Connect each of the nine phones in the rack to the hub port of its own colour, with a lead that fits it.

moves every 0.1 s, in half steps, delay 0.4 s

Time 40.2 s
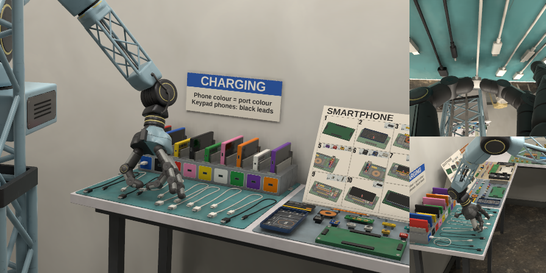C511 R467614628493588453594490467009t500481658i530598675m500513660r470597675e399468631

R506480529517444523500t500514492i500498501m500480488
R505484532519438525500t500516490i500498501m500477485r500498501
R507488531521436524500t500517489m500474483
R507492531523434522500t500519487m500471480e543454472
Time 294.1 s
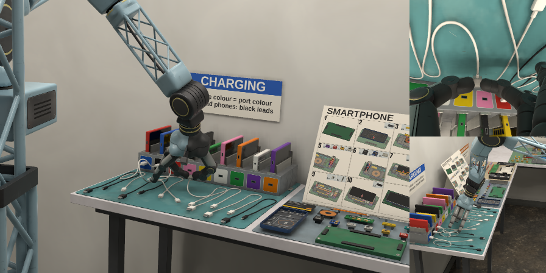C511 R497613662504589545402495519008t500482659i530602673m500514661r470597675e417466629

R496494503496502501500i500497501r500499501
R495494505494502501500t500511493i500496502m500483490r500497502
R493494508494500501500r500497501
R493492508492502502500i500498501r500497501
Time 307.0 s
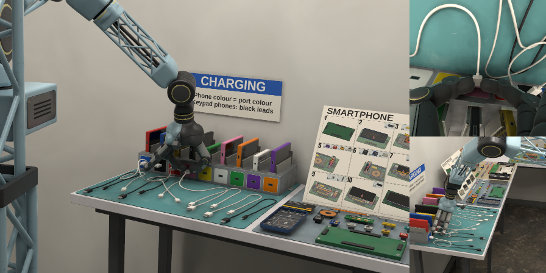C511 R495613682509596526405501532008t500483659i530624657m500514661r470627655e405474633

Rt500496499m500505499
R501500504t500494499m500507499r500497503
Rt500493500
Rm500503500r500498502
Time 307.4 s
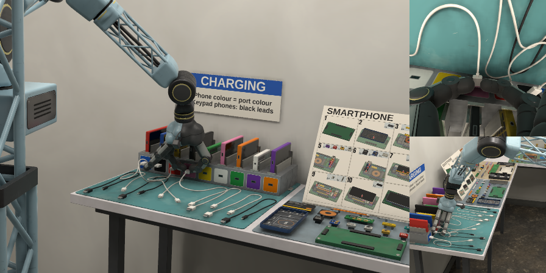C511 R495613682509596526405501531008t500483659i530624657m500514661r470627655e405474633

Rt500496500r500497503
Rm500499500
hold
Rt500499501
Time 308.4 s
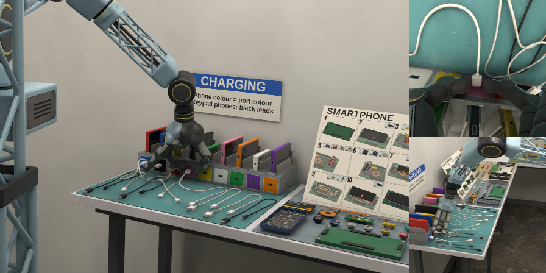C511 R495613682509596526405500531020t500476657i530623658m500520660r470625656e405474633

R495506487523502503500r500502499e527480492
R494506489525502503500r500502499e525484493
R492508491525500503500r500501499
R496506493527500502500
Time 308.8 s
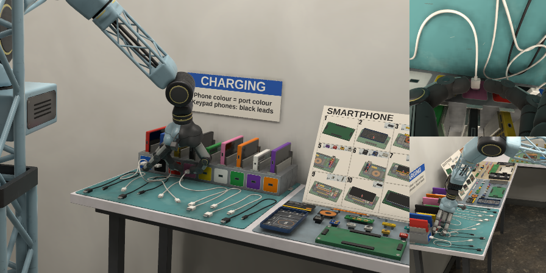C511 R494614680509595531405498533020t500477658i530623658m500520660r470622659e407471632

R497508495527500502500
R495508495525500501500
R495508495519500502500
R497508496515500503500
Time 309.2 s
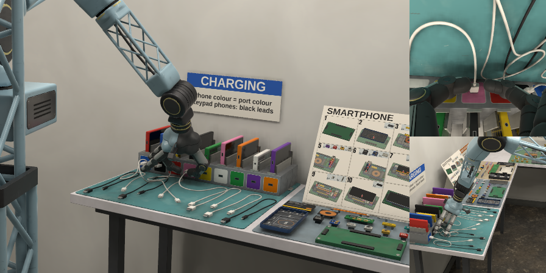C511 R492615679508587549406490532019t500478658i530623658m500520660r470624657e412469631

R498506498
hold
hold
hold
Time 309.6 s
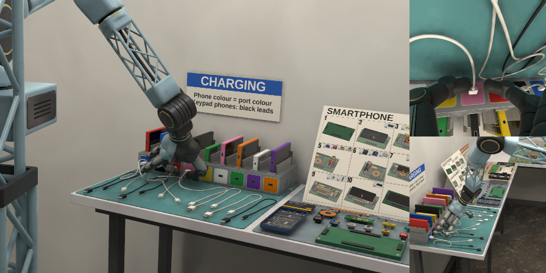C511 R492617678507579561406485531019t500478658i530623658m500520660r470624657e414472632

R504498501502500500500t500502500m500499500
R506496501t500505500m500495500
R504496499
R502496500t500504500m500495500
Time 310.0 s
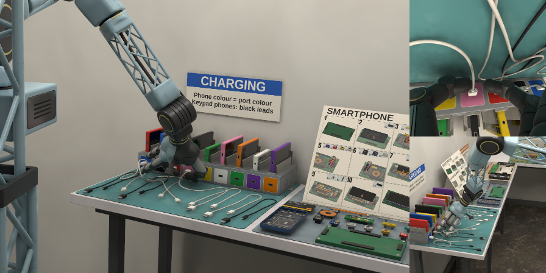C511 R491617678507578562406484530019t500478658i530623658m500520660r470624657e415473632

Rt500504500m500495500
Rm500495500
Rt500504500m500495500
Rt500504499m500495500
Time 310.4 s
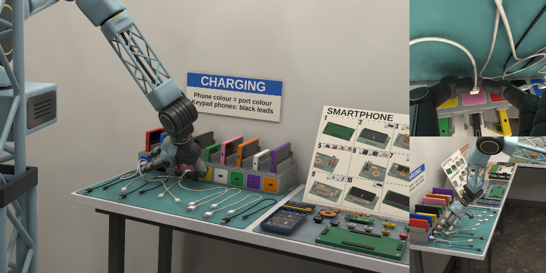C511 R492616678507578562406484530010t500482658i530623658m500515660r470624657e415473632

Rt500505499m500495500
Rt500505499m500495500
Rt500500499m500495500
R500500502t500504497i500500499m500494497r500498502
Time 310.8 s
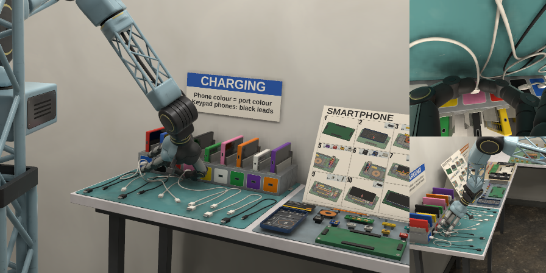C511 R492616678507578562406484530001t500485658i530623658m500510660r470624657e415473632

Rt500506496i500496504m500491495r500494505
R497500505t500508496i500492506m500491494r500493506
R497498507t500508496i500492506m500490494r500492506
R498498511t500509495i500492506m500488493r500492506
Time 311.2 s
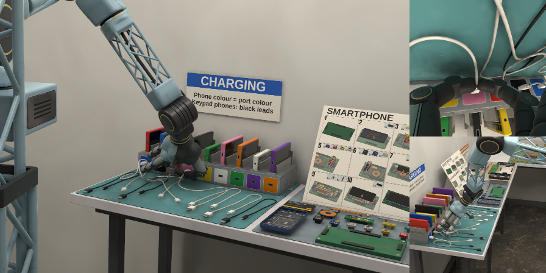C511 R492616678507578562406484530000t500485659i530623659m500507661r470624657e415473632

R501500514t500509495i500492505m500487492r500492506
R504500518t500510494i500492505m500485491r500492505
R504498520t500511494i500493504m500484490r500492505
R505498522t500510495i500492505m500484491r500492505
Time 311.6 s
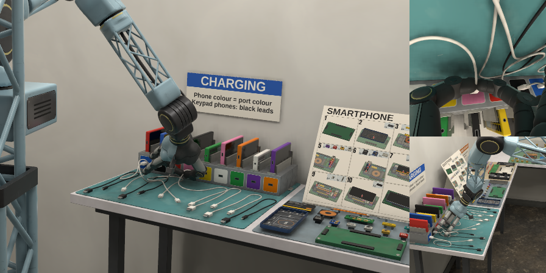C511 R492616679507578562406484530000t500487658i530613666m500507659r470615664e415473632

R505500522i500493504r500492505
R505498522m500485492r500492504
Rr500492504
Ri500498501r500494503
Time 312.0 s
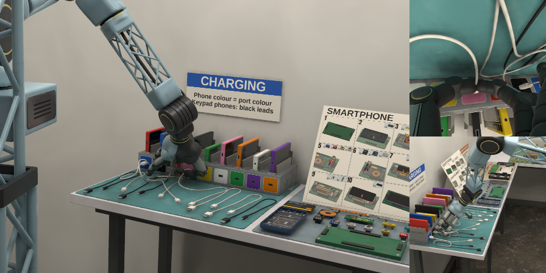C511 R493616680507578562406484531000t500488656i530604672m500506658r470606671e415473632

Ri500498501
hold
hold
R502498518t500505498i500505497m500492496r500507496
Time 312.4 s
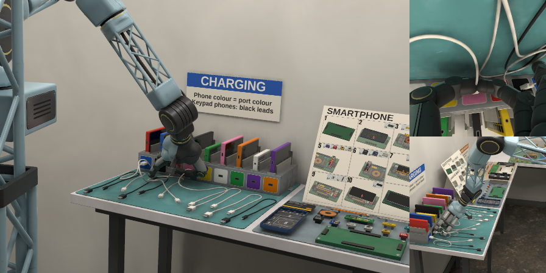C511 R493616680507578562406484531000t500488656i530600674m500506658r470597675e415473632

R501498516t500496500i500515491m500504500r500517491
R499498513t500491502i500520486m500513502r500522486
R498498509t500490503i500520486m500514503r500520487
R499498504t500490503i500513489m500512502r500515489
R498498500t500492503i500507494m500505501
R499496496t500494502m500501500
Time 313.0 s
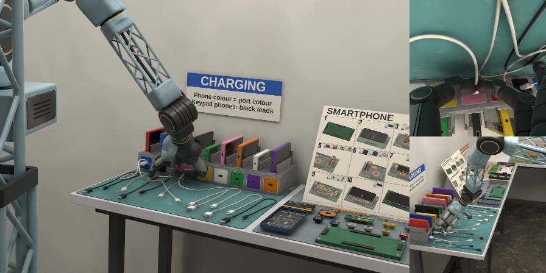C511 R492616680507578563406484531000t500487655i530608670m500508657r470606671e415473632

R498492490t500497501m500499500
R499484484t500501500r500501499
R498480480t500503499
R498480482
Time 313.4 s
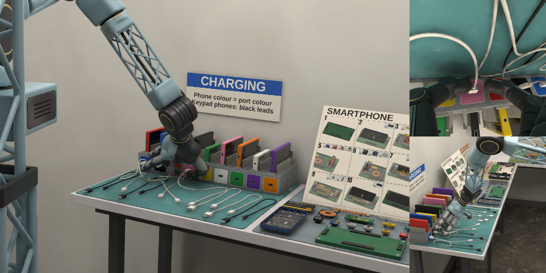C511 R492616681507578563406484530021t500477658i530624657m500521660r470624658e415472632

R497482484
Rt500501500
R499496496
hold
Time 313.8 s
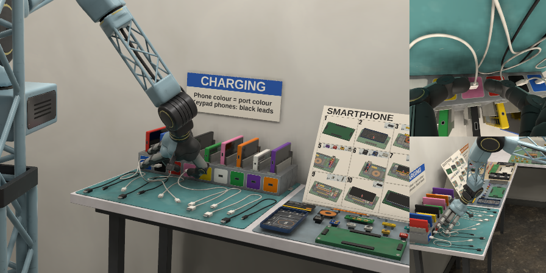C511 R492613677507578563406484530020t500477658i530624657m500520660r470625657e414469630

R500500500
R500500498
R503492487e498498500
R504484472500502500500
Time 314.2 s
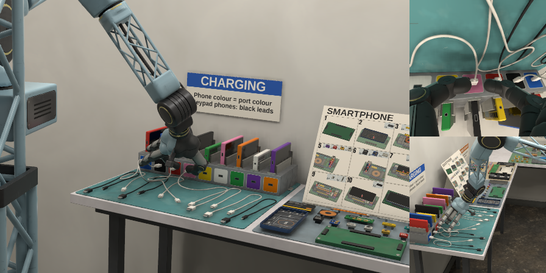C511 R491611676507578562406484530019t500478658i530624657m500520660r470625657e414467630

R498478462497514505500
R489476457492528510500
R475476460490544512500
R464480463489558515500i500502499
R454484467490564519500
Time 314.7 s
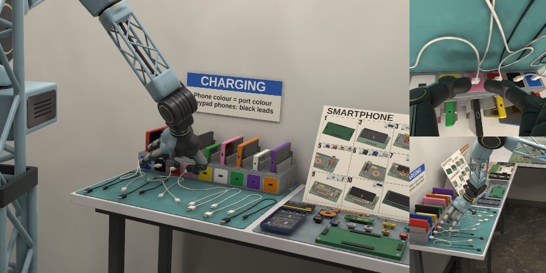C511 R492609672508578562407484532019t500478658i530623658m500520660r470625657e413464629

R451486471492566518500e463438469
R448490474492566518500e467444470
R444492477494566518500
R445492481495566517500
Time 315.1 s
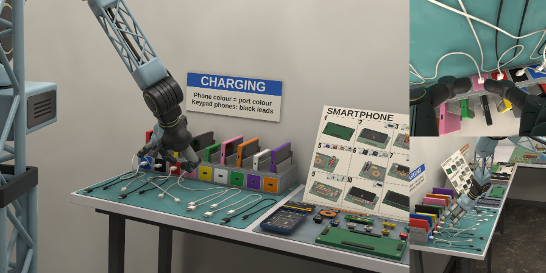C511 R487605664518582554422479559019t500478658i530624657m500520660r470625657e407454626

R447496481497566517500
R447496481497568515500
R445496483497568515500
R446496485499566515500
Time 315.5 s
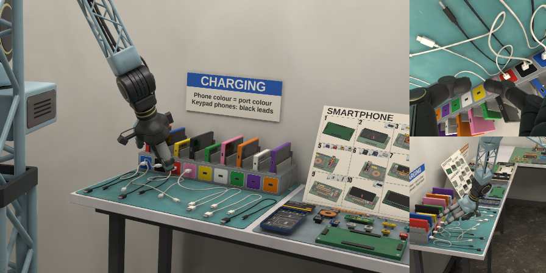C511 R475602657530588536469473591019t500478658i530625656m500520660r470625657e400439618

R448498484499566515500
R446500485499566513500
R446500487497566513500
R448500486496568511500
